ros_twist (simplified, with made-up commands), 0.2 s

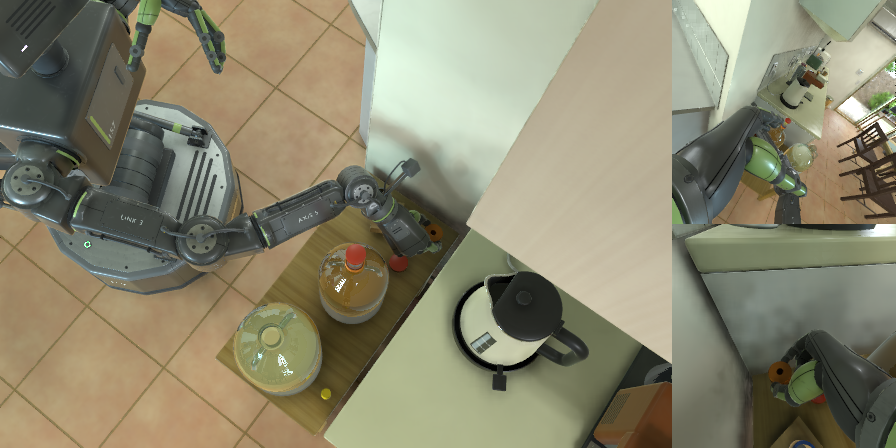R 762 -100 85, 46 34 -82, 59 -81 0, 19, tips 15 23 124, 15 70 125, 6 44 64, -10 41 57, -22 41 52. L 322 -72 542, 19 -88 -43, -96 -25 10, 96, tips 15 12 123, 21 -106 124, 4 -106 125, -13 -107 122, -28 -104 102. Base. Camera 653 -532 1399, -6 30 -95, 98 20 0

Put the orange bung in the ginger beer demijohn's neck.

right_twist: {linear: {x: -0.034, y: -0.043, z: 0.222}, angular: {x: -0.14, y: 0.08, z: -0.08}}
right_gripper: {position: 0.004}
right_thumb: {thumb_x: 0.000, thumb_y: 0.000, thumb_z: 0.000}
right_index: {index_x: 0.000, index_y: 0.000, index_z: 0.000}
right_middle: {middle_x: 0.000, middle_y: 0.000, middle_z: 0.000}
right_ring: {ring_x: 0.000, ring_y: 0.000, ring_z: 0.000}
right_little: {little_x: 0.000, little_y: 0.000, little_z: 0.000}
left_twist: {linear: {x: 0.000, y: 0.000, z: 0.000}, angular: {x: 0.00, y: 0.00, z: 0.00}}
left_gripper: {position: 0.096}
left_thumb: {thumb_x: 0.000, thumb_y: 0.000, thumb_z: 0.000}
left_index: {index_x: 0.000, index_y: 0.000, index_z: 0.000}
left_middle: {middle_x: 0.000, middle_y: 0.000, middle_z: 0.000}
left_ring: {ring_x: 0.000, ring_y: 0.000, ring_z: 0.000}
left_little: {little_x: 0.000, little_y: 0.000, little_z: 0.000}
cmd_vel: {linear: {x: 0.000, y: 0.000}, angular: {z: 0.00}}
